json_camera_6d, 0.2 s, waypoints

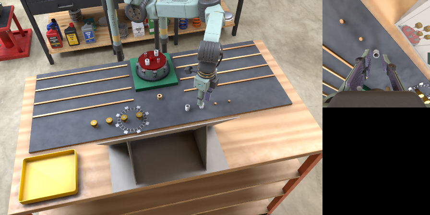R 166 -34 1108, 3 61 79, -55 67 -50, 27. Base. Camera 926, -3 -61 -79
{"arm": {"position": [0.166, -0.034, 1.108], "rotation": [0.833, 0.422, -0.358, -0.553, 0.669, -0.497], "gripper": 0.027}, "base": [0.000, 0.000, 0.000]}

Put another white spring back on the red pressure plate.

{"arm": {"position": [0.166, -0.023, 1.122], "rotation": [0.835, 0.420, -0.355, -0.550, 0.670, -0.499], "gripper": 0.027}, "base": [0.000, 0.000, 0.000]}
